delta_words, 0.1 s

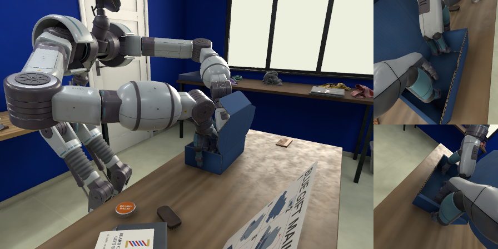R 66 428 815, -8 99 -13, 54 15 83, 22, tips 22 37 153, 30 79 154, 6 80 153. L 147 434 954, -4 99 14, -22 -15 97, 30, tips 22 -33 153, 30 -84 155, 5 -83 155. Base. Camera 461, 0 33 94, 100 -1 0

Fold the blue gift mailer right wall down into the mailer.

R left 1 down 4 near 3 tipaway 2 tipright 1 close 15t502523493i500489497m500495499 L down 11 away 2 tipaway 1 open 5t500500500i500491503m501499501 B500500500
